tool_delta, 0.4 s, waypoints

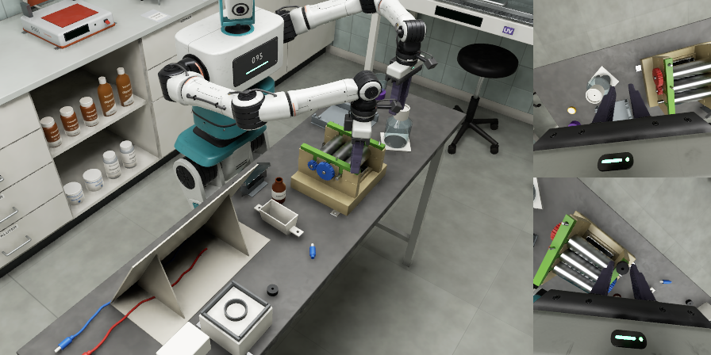R 253 956 1134, 0 100 0, -14 0 -99, 39. L 409 920 1363, 0 100 0, -69 0 -72, 30. Base. Camera 1122, 0 66 75, 100 0 0

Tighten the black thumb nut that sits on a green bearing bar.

R500500501500500500461 L500500500501501500500 B500500500
